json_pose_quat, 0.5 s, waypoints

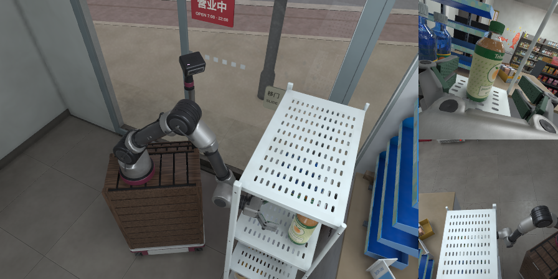R 643 557 1009, 41 91 -4, 91 -41 -1, 112. Camera 1184 227 2058, -68 5 -73, 8 100 0
{"arm": {"position": [0.643, 0.557, 1.009], "rotation": [0.378, -0.607, -0.390, -0.581], "gripper": 0.112}}

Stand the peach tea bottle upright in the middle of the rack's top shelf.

{"arm": {"position": [0.644, 0.571, 1.005], "rotation": [0.392, -0.591, -0.394, -0.585]}}
